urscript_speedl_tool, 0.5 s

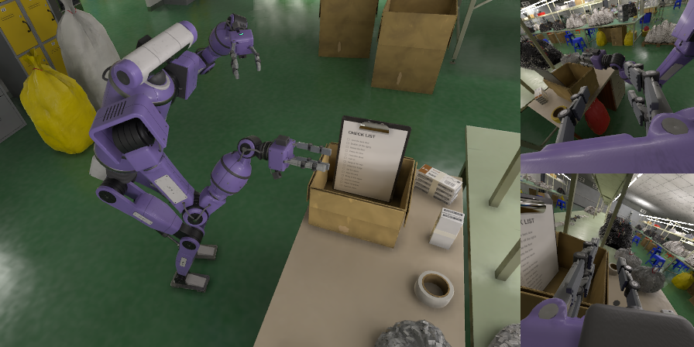R 138 730 796, 92 0 -40, -39 -17 -90, 42. L -94 604 1218, 16 31 -94, -98 -3 -18, 71. Camera 1017, -5 69 72, 100 7 0

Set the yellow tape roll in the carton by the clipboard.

speedl(in_tool([-0.034, 0.213, 0.044, 0.00, 0.00, 0.00]), a=5) # right
rq_move(171) # right
speedl(in_tool([-0.082, -0.180, 0.128, -0.09, -0.43, 0.02]), a=5) # left
rq_move(171) # left
